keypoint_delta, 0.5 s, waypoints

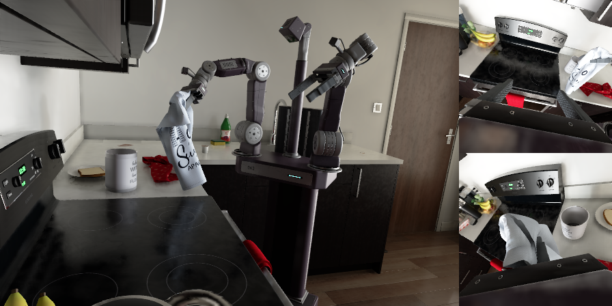R -192 124 1286, -36 67 -65, -75 20 63, 8. L 229 19 1052, -74 64 -21, -27 0 96, 110. Camera 1354, 1 20 98, 100 -7 0

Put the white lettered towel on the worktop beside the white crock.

R393606560469543577498541586 L499500500501500500501500500
